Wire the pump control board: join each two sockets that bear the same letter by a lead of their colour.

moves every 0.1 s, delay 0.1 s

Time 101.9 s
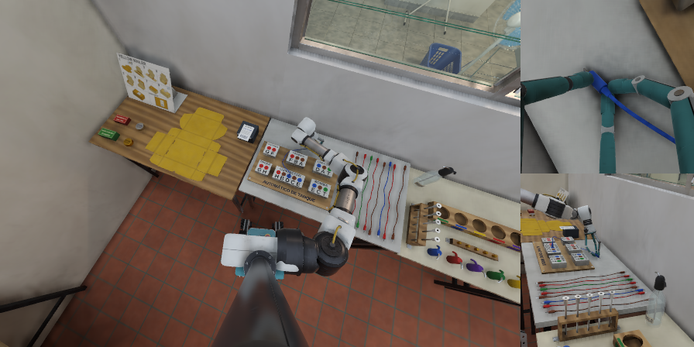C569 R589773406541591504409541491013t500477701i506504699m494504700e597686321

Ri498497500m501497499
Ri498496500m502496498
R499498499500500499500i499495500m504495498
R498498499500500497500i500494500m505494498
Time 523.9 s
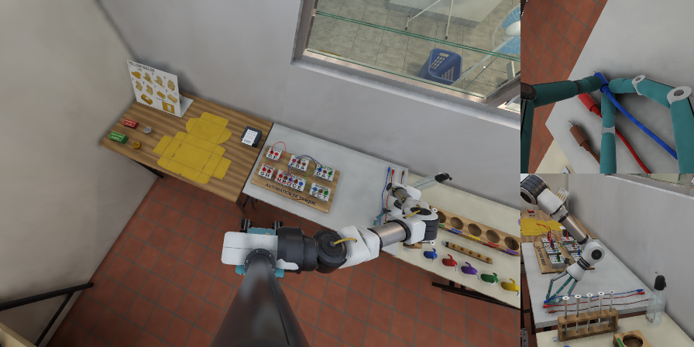C568 R673785270474573437528568568007t500487700i507505700m494505700e638668271

R498456498t500508498i496495498m504493498
R498452498i496494497m503491497
R498465498
R497481499
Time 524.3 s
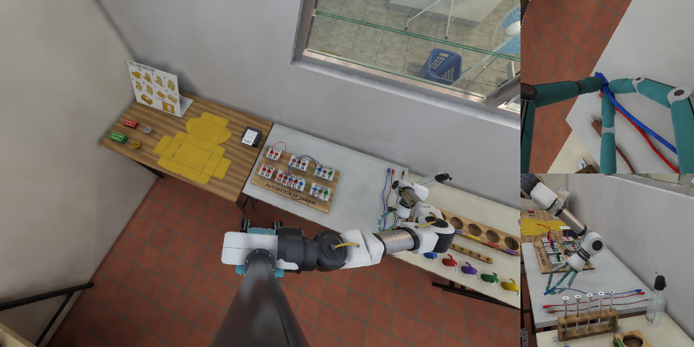C568 R673773270474574437528568568006t500487701i506504700m494504700e641661262

hold
R498496499
hold
R498496499
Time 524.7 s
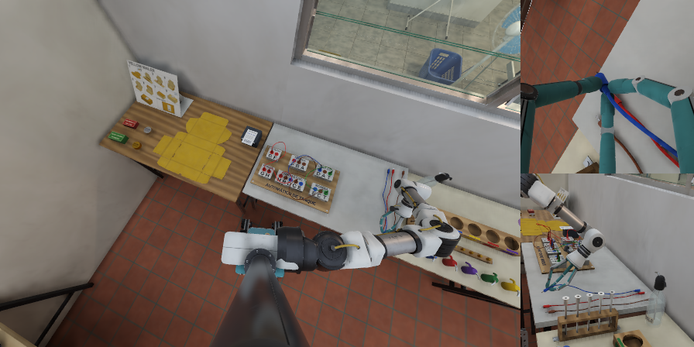C568 R673770270474573437528568568006t500487701i506504699m494504700e641660259

R500486505501496500500
R502474513502492500500
R503464518504483499500
R503460519506476498500
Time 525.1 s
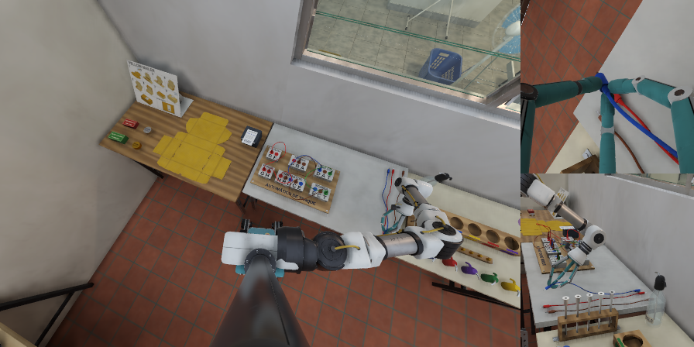C568 R674766272478574437524567570006t500487701i506504699m494504700e642659258

R503459519508470498500
R502460519509468499500
R502461519509467500500
R501462519509467501500
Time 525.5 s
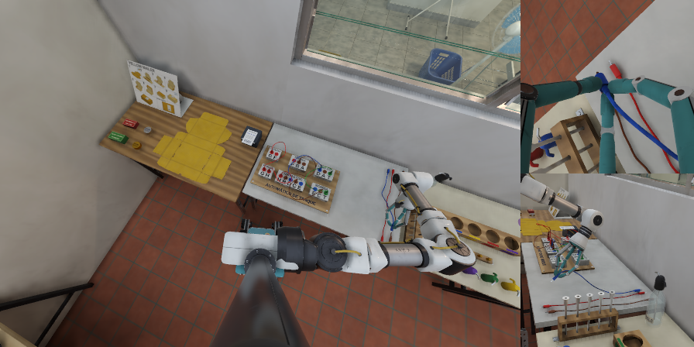C568 R677754279500580440500560580006t500487701i506504699m494504700e642656247

R499464520509467501500
R497465521508467502500
R493467522508467503500
R490468524508467504500
